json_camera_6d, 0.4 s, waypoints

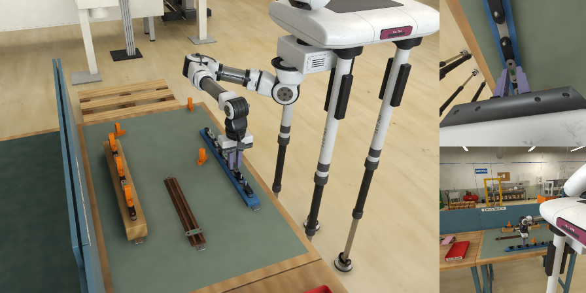R 51 63 1359, -1 83 56, -93 20 -31, 17. Base. Camera 1738, 1 -82 -57
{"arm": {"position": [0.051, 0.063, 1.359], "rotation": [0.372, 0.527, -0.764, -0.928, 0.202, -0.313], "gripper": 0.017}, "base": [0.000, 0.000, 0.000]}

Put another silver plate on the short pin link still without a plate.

{"arm": {"position": [0.051, 0.065, 1.361], "rotation": [0.373, 0.527, -0.764, -0.928, 0.202, -0.313], "gripper": 0.032}, "base": [0.000, 0.000, 0.000]}
